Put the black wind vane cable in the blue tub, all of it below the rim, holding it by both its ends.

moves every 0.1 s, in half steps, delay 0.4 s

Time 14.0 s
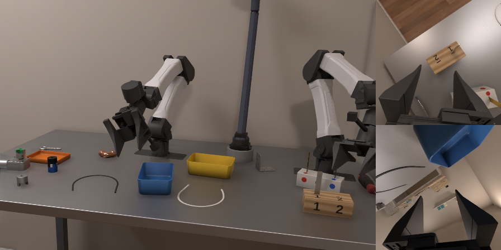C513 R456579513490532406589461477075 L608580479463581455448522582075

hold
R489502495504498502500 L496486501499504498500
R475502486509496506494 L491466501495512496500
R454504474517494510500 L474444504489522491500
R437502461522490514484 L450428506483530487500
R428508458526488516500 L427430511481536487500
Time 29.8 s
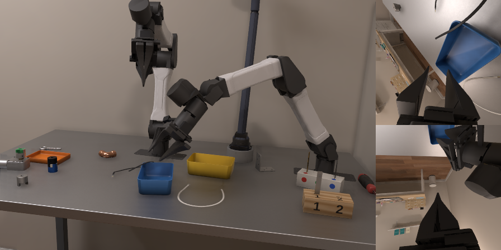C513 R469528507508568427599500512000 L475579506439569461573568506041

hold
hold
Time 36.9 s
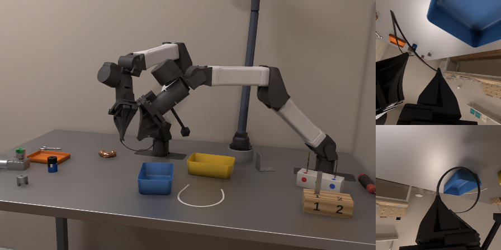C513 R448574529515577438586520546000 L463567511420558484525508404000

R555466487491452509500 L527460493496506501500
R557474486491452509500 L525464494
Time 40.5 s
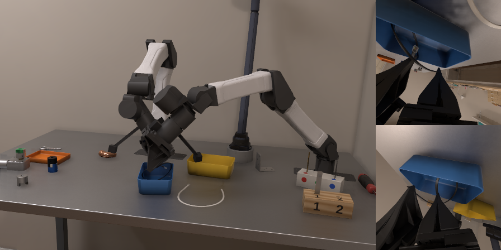C513 R480591509559573465494547588000 L472587496427567489518503402000

R504546502 L504560502
R502542506501504502500 L502554503
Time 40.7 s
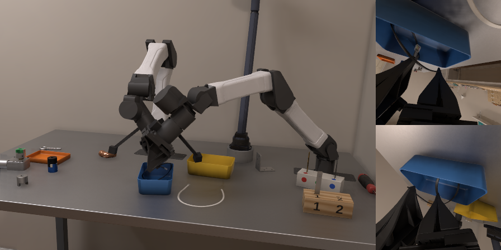C513 R481591508559572464494548587000 L472587496427567488518503402000

R503536508 L502546503
R501530509 L502540503
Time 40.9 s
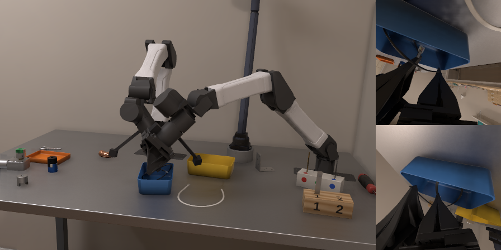C513 R481593506559572463495549587000 L472590495427567488518503402000

R500526507 L502534503
R500518507
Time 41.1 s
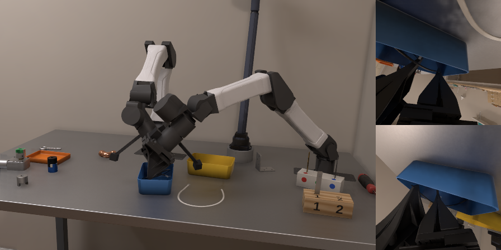C513 R482597506559571461496550587000 L472594496427567489518503402000

hold
hold
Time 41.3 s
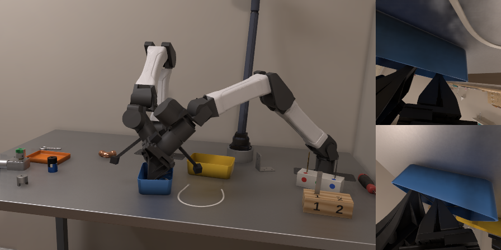C513 R482599506558571461497550586000 L472596496427567489518503402000

hold
R499510506503500500513 L501522502500500497513
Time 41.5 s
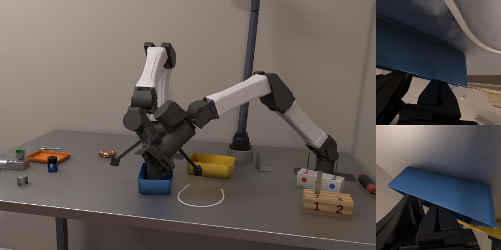C513 R482601506558571461497550586000 L472598496427567489518503402000

hold
R501510504 L503522500
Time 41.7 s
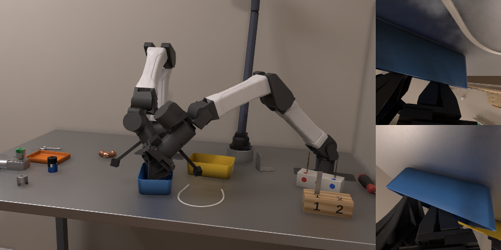C513 R482601506558571461497550586000 L472598496427567489518503402000

hold
R499508506 L502520503
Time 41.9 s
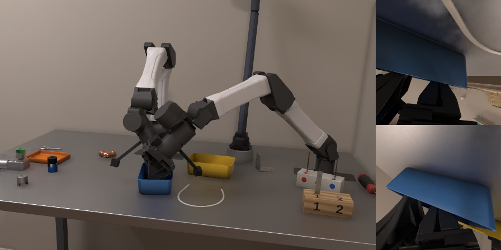C513 R482601506558571461497550586000 L472598496427567489518503402000

R499488506 L504500502
R502466506503500500500 L504478502
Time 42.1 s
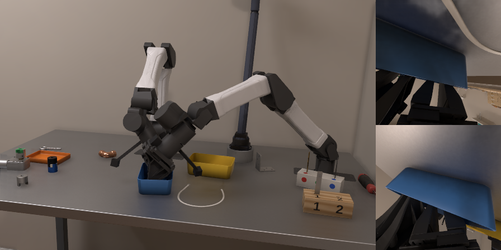C513 R482601506558571461497550586013 L472598496427567489518503402013

R497428507503504500500 L505444504
R490396503500508500507 L506406498500500500507
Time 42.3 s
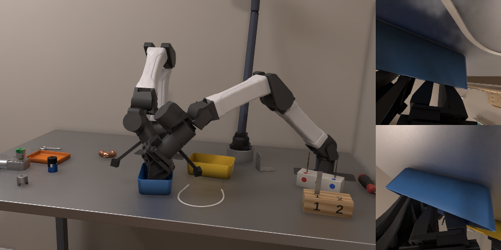C513 R482601506558571461497550586013 L472598496427567489518503402013

R480386510500518497500 L513386498497500502500
R472396523506532495519 L524382500495498504517
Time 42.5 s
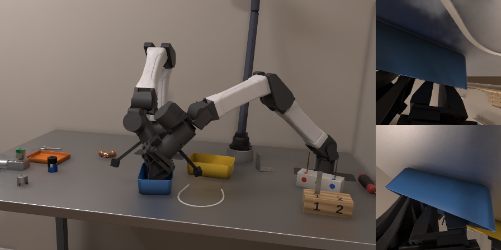C513 R482601507558571461497550587013 L472598496427567489518503402013

R460416537510540493500 L540388498494498505500
R457432543510540493509 L548400495494498505508
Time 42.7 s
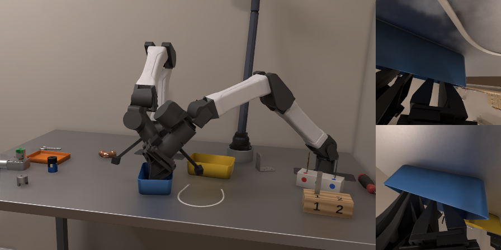C513 R482598508558572463498547588013 L473597497429569489518503402013

R458448541508536494500 L550420494
R465460533506528495500 L548448495497496502500
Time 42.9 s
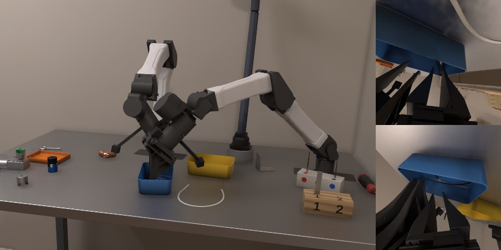C513 R481588508558572461501547588020 L474590496429570489518503402020

R475472520503518498500 L536474496
R485482511 L524490495499498498500
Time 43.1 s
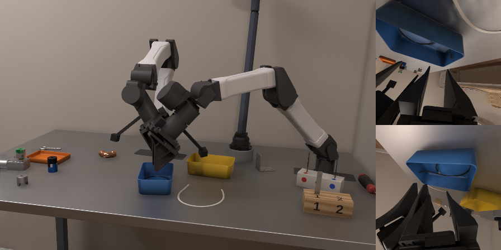C513 R478581511555572457512544589037 L477582496429570488519502402037

R492488503498506501500
L508490497
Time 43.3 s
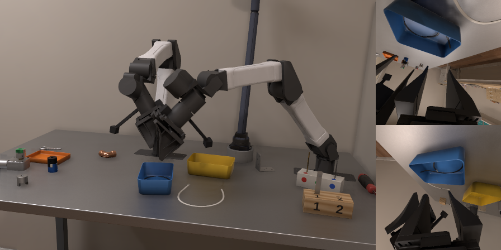C513 R475577515552572454522541588046 L480574496428568487519501402045

hold
R494492499
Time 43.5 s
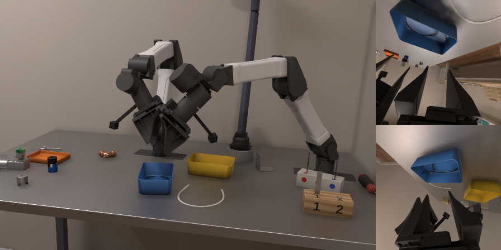C513 R473575517550572452528539588046 L484572496428568486520501402045

hold
hold
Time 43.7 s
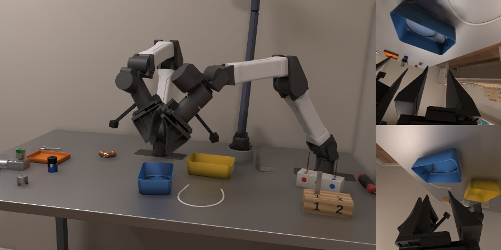C513 R472574518550572452529539588046 L484572496428568486520501402045

hold
hold
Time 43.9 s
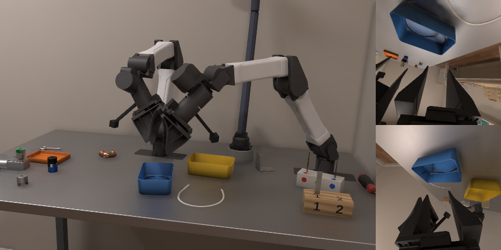C513 R472574518549572451529539587046 L484572496428568486520501402045

hold
hold
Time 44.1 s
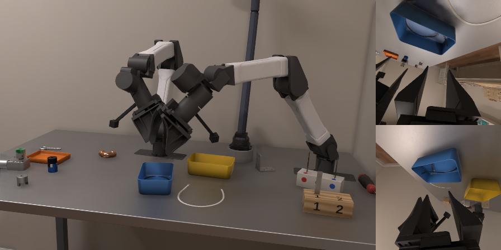C513 R472574518549572451529539587046 L484572496428568486520501402045

hold
hold
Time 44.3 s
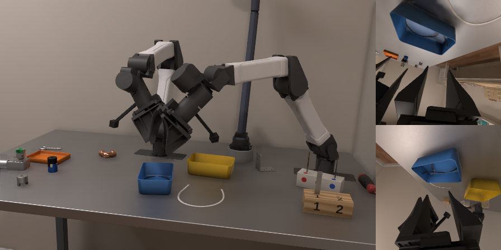C513 R472574518549572451529539587046 L484572496428568486520501402045

hold
hold
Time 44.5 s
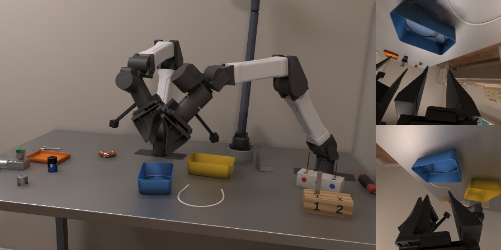C513 R472574518549572451529539587046 L484572496428568486520501402045

hold
hold
